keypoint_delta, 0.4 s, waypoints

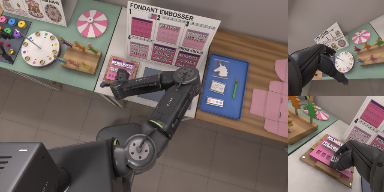R -153 874 280, -27 96 7, 25 -1 97, 10, tips 13 24 104, 13 55 105, 6 38 52, -8 35 47, -18 35 43. L -500 559 291, 0 100 0, 17 0 -99, 81, tips 13 10 103, 18 -89 104, 3 -90 105, -11 -90 102, -24 -88 86. Base. Camera 909, -1 98 20, 100 1 0

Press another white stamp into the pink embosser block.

R519472497505501490502501500t500499500i500500500m500500500r500500500l500500500 L500500500 B500500500
